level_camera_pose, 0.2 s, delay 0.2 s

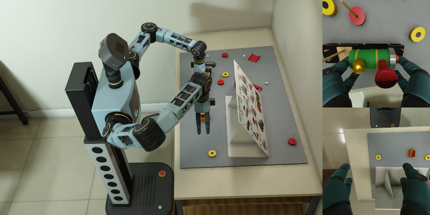R 39 1138 985, 0 100 0, 6 0 100, 112, tips 19 -66 131, 19 66 131, -19 66 131, -19 -66 131. L 59 1361 1483, 1 100 -1, -23 -1 -97, 92, tips 19 52 131, 19 -56 130, -19 -47 131, -19 47 131. Base. Camera 2213, -9 72 68, 99 13 0
R510784496500600500506500600112t500500500i500500500m500500500r500500500 L515840621501600499477499403092t500500500i500500500m500500500r500500500 B500500500

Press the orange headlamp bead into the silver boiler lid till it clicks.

L515840621500600499477499403078t500488505i500528506m500485500r500515500
